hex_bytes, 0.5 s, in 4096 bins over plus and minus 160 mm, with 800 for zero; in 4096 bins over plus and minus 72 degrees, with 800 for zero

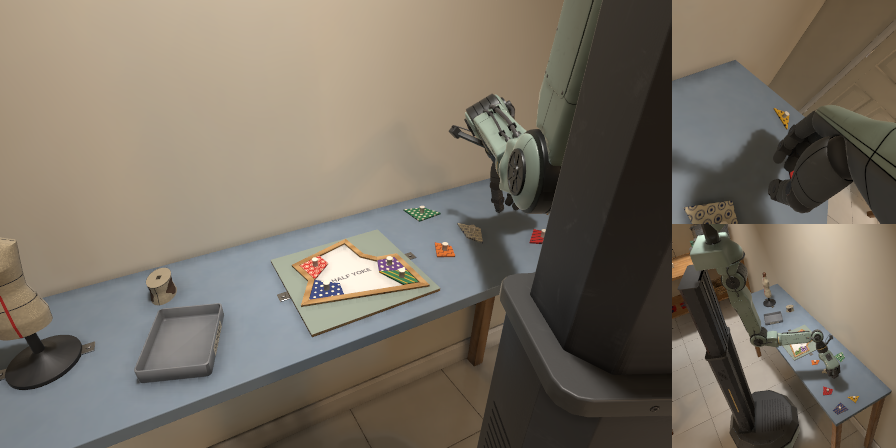R 384 475 869, -1 100 -1, 89 1 45, 22, tips 19 36 149, 31 77 150, 8 77 150, -13 48 79. Base. Camera 552, -2 51 86, 100 5 0

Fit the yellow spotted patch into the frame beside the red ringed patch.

8B5E9586C80180B834CF2800800800800800800800800800800800800800800800
